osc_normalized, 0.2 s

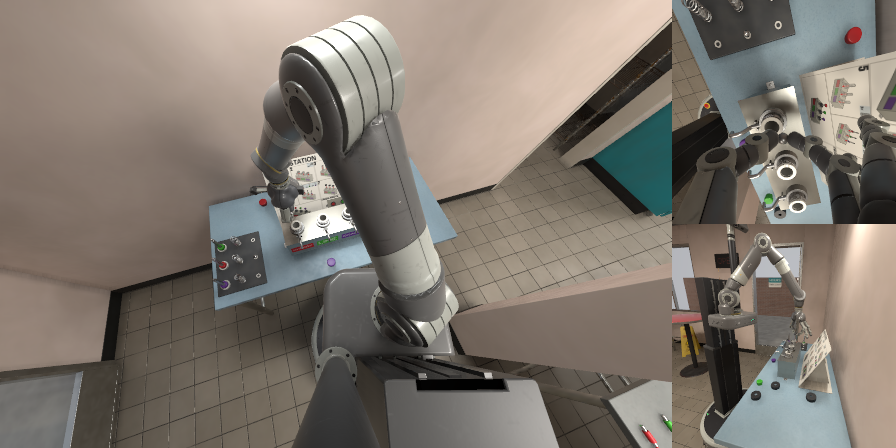R 422 322 223, 0 1 -100, 100 -2 0, 10, tips 0 -19 175, 30 103 173, 0 15 177, -30 95 176. Base. Head 0 63. Camera 3 156 944, 45 0 -89, -1 -100 0

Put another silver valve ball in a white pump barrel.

[0.032, -0.326, 0.006, 0.000, -0.005, -0.006, 1.00, 0.000, 0.000, 0.000, 0.000, 0.000, 0.000, 0.000, 0.000, 0.000, 0.000, 0.000, 0.000, 0.000, 0.000, 0.000, 0.000, 0.000]
